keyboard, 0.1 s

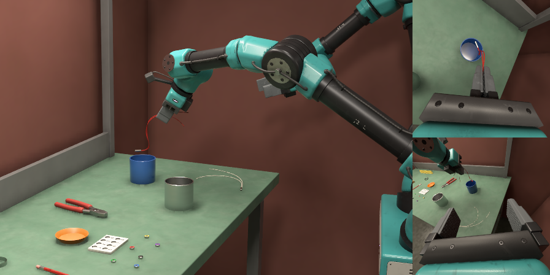R 194 376 2177, -95 28 -11, -12 -2 99, 94. L -120 443 2030, -50 83 24, 13 -21 97, 1. Camera 650, 0 24 97, 100 -2 0

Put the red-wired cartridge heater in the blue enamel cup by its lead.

L> f12 s1 x1
